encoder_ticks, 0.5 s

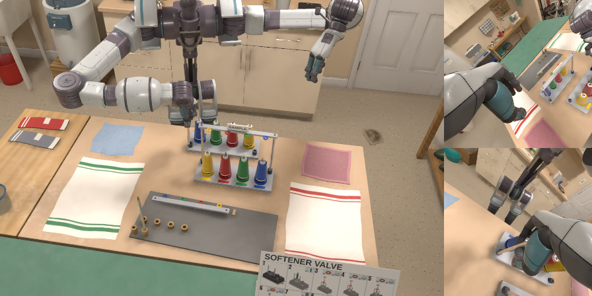R joints 90 41 -90 128 108 -77 -81, 367 -30 163, 14 7 -99, -95 30 -11, 0, tips 24 40 133, 28 65 135, 9 56 79. L joints 103 85 -60 109 109 -83 -11, 524 454 505, 0 0 -100, -77 64 0, 46, tips 21 -25 153, 34 -91 155, 9 -91 154. Torso joints 550. Base. Camera 1786 -71 1372, -71 9 -69, 12 99 1
3070,2516,1028,3509,3274,1168,1129,0,24,40,133,28,65,135,9,56,79,3215,3013,1368,3285,3288,1099,1923,46,21,-25,153,34,-91,155,9,-91,154,550,0,0,2048

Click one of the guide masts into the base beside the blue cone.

3066,2516,1027,3506,3269,1168,1127,0,25,45,131,29,59,132,9,56,79,3216,3012,1369,3284,3288,1098,1923,46,21,-25,153,34,-91,154,9,-91,154,549,0,0,2048
